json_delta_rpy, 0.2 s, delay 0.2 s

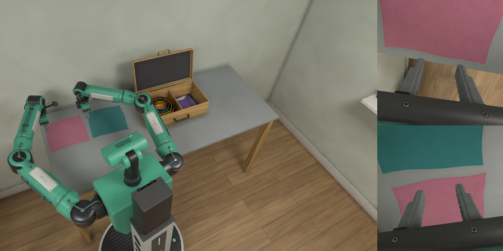R 719 -42 929, 0 0 -100, -99 14 0, 46. L 762 197 913, 0 0 -100, -99 13 0, 47. Base. Camera -577 311 2293, 48 -46 -75, -60 -79 11

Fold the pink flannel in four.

{"right": {"position": {"x": 6.0, "y": 16.2, "z": -3.0}}, "left": {"position": {"x": -0.1, "y": 0.3, "z": 0.0}}}
